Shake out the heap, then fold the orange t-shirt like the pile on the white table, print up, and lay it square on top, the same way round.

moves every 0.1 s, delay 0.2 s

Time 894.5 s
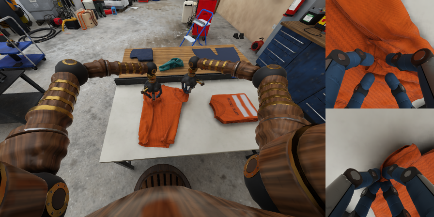C555 R555678419499600500401499489000t500491680i514502680m499511682r488504680e615576338 L480678403500600500401500489036t500528679i527500679m500472679r473500679e404570340 E495555

hold
hold
hold
hold
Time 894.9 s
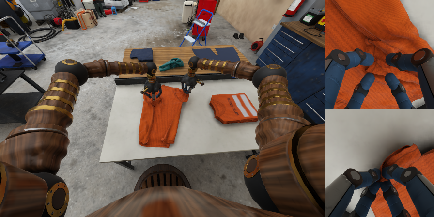C555 R555678420500600500401500489000t500491680i514502680m499511682r488504680e615576339 L480678403500600500401500489036t500528679i527500679m500472679r473500679e405570340 E495555

hold
L505506503t500502500i502500500m500498500r498500500
L511512508
L512515509i502500500r498500500
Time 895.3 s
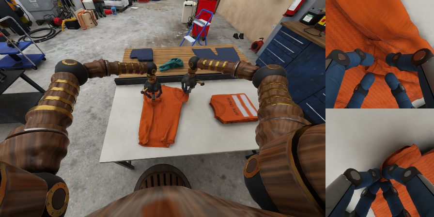C555 R555678420500600500401500489000t500491680i514502680m499511682r488504680e615576339 L481679404500600500401500489037t500528679i528500679m500472679r472500679e406571341 E495555

L510514507
L508514505
L505514503
L502515502e515512502
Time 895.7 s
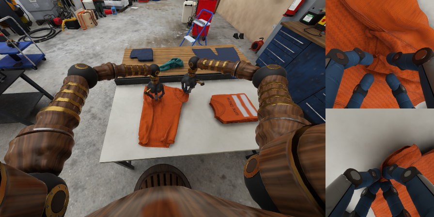C555 R555678419500600500401500489000t500491680i514502680m499511682r488504680e615576339 L486686408500600500401500489040t500530679i529500679m500470679r470500679e413577342 E495555

L501515501
L500513500
L500511499
hold
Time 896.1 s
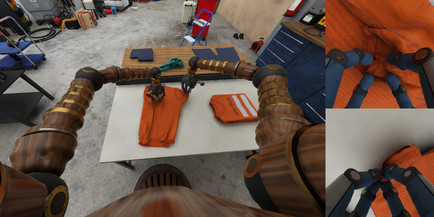C555 R555678419500600500401500489000t500491680i514502680m499511682r488504680e615576339 L487693409500600500401500489040t500530679i530500679m500470679r470500679e417581342 E495555

L499501498
hold
Lt500497500i497500500m500503500r502500500
Lt500495500i495500500m500505500r505500500
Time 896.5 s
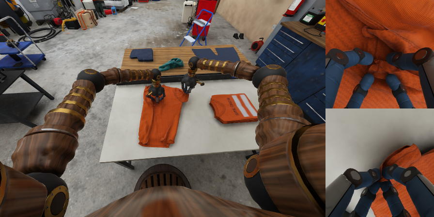C555 R555678419500600500401500489000t500491680i514502680m499511682r488504680e615576339 L487695409500600500401500489040t500530679i530500679m500470679r470500679e417582342 E495555

Lt500495500m500505500
Lt500495500i495500500m500506500r505500500
Lt500495500i495500500m500506500r505500500
Lt500495500i495500500m500506500r505500500
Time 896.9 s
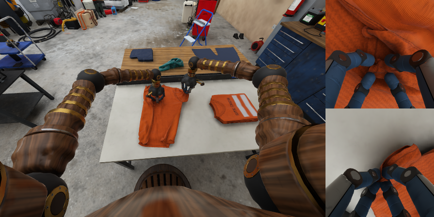C555 R555678419500600500401500489000t500491680i514502680m499511682r488504680e615576339 L487695409500600500401500489030t500525679i525500679m500475679r474500679e417582342 E495555

Lt500495500i495500500m500506500r505500500
Lt500495500i495500500m500506500r505500500
Lt500494500i494500500m500506500r506500500
Lt500494499i494500499m500507499r506500499
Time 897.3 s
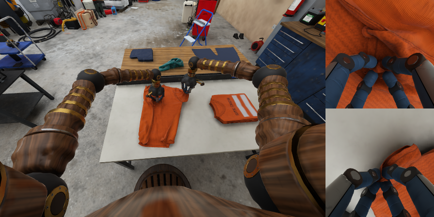C555 R555678419500600500401500489000t500491680i514502680m499511682r488504680e615576339 L487695409500600500401500489015t500518679i519500679m500483680r480500679e417582342 E495555

Lt500494499i494500499m500507499r506500499
Lt500494500i494500499m500507499r507500499
Li493500499m500507499
Lt500498499i492500499m500509501r508501499
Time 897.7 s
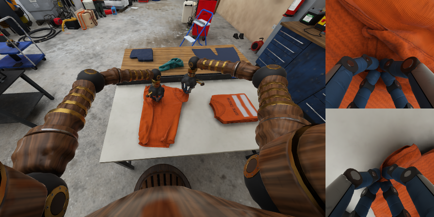C555 R555678419500600500401500489000t500491680i514502680m499511682r488504680e615576339 L487695409500600500401500489005t500513680i516500680m500488680r484499680e417582342 E495555

Lt500495497i495501497r505501497
Lt500483491i478500487m501522485r522501487
Lt500472483i463500473m501536469r537501473
Lt500465475i454501462m501545456r546502462
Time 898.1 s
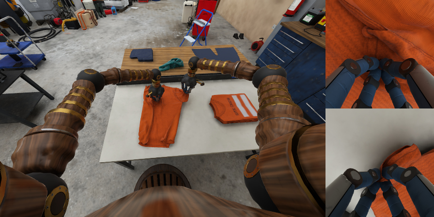C555 R555678419500600500401500489000t500491680i514502680m499511682r488504680e615576339 L487695409500600500401500489001t500512680i514499681m499492683r486498681e417582342 E495555

Lm501546458
hold
L500499499r545504463
hold
L499499499
